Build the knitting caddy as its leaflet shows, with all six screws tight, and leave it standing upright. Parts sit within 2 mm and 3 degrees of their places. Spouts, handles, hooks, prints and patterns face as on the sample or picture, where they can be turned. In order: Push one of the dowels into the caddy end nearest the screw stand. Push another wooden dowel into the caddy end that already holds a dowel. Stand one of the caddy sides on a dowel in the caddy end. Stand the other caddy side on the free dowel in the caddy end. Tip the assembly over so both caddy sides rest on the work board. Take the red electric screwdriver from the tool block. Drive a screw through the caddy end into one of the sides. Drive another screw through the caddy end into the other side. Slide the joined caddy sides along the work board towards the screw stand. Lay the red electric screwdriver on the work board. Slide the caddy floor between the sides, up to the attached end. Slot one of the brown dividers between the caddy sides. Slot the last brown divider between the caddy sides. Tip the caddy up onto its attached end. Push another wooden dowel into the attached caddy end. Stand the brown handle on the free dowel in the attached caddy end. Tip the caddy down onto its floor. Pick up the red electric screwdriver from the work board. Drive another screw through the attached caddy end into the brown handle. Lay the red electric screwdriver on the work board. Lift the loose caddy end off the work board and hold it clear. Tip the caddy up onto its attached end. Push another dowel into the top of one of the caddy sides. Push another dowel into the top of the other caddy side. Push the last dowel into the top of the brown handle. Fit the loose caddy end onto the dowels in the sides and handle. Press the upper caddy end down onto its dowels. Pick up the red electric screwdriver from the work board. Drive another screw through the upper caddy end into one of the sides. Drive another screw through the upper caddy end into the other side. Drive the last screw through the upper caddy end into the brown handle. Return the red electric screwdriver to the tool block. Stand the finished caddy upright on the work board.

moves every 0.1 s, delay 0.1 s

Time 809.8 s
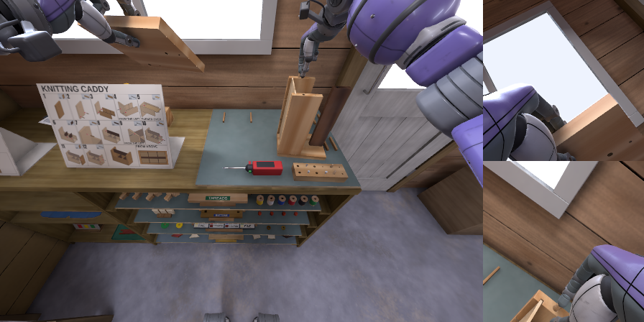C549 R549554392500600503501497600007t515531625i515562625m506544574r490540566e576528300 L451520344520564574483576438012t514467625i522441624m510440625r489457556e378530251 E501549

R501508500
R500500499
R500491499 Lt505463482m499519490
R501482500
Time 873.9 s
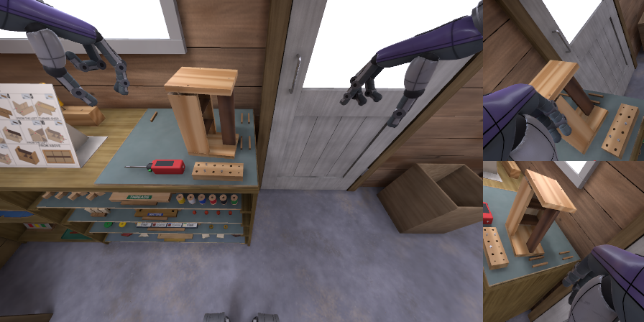C549 R562545321500600500443500582086t515494624i520601626m503588625r487579622e622532255 L439537321500600500443500418036t515479625i524427625m506427625r490460566e380527256 E501549

Rm500513500r500517498
hold
Rm500502500
hold
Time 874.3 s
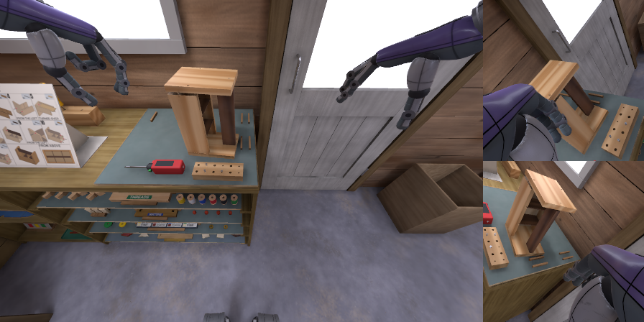C549 R562545321500600500443500582096t515488623i521603625m504606625r487606622e622532255 L439537321500600500443500418036t515479625i524427625m506427625r490460566e380527256 E501549

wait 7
R494500505t500509502i500498500m500497500r500497500 L502501508t500496500i500503500m501503500
R486499511t500515502i500492500m500491500r500491500 L505502518t500490500i500508500m501509500e507497515
R475499520t500517501i500490500m500488500r500488500 L509503533t500496499i500502500m500502499e513497526
R466499526t500513500m500488500r500488500 L512503544t501484496i499507499m499507498r500500498e518498533
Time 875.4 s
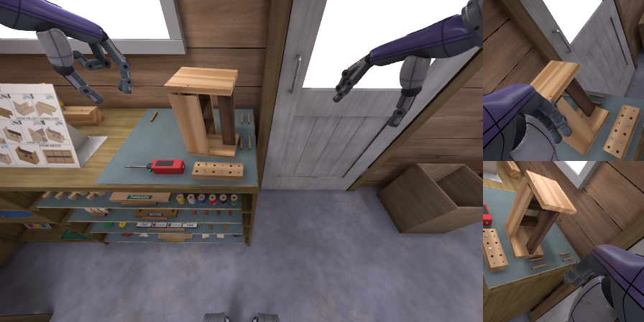C549 R557545324500600500443500582085t515499625i521596627m504601625r487600622e618533263 L441538326500600500443500418026t515473625i524432625m507433625r490460566e383527262 E501549

R460499530t500511500i500492499m500488500r500488500 L514505551500501500500t500497500i500503500m500504500r499500500e523498537
R457499532t500512500i500489500m500488500r500488500 L514505554i500504500m500503501r500500501
R455499533t500515500i500488500m500488500r500488500 L515505555t500502502i501503501m500503501
R456499534t500513500i500488500m500488500r500488500 L515505555t501493498i500504499m500504499r501500500
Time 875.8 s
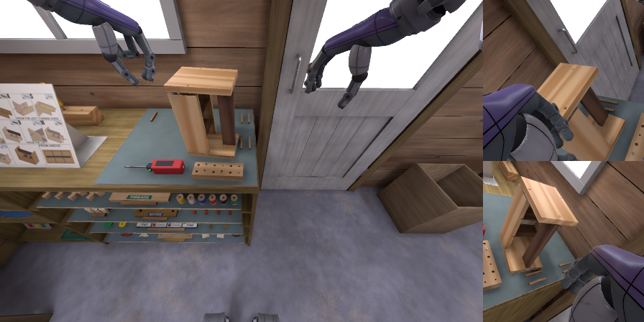C549 R540544337500600499443501582056t515514624i521584625m504585625r487585622e605532281 L446540348500600499442499419017t515468624i523436625m506436625r490460566e395526279 E501549

R456498534t500510500i500488500m500488500r500488500 L515506556t502479493i499510497m500510496r500500497
R456498533t500508500i500488500m500488500r500488500e460491530 L515506554t500501500i500501500m500501500r499500500
R456499533t500509500i500488500m500488500r500488500 L513509548r499500501
R456499533t500499500i500497500m500497500r500494500 L511512541r500500502
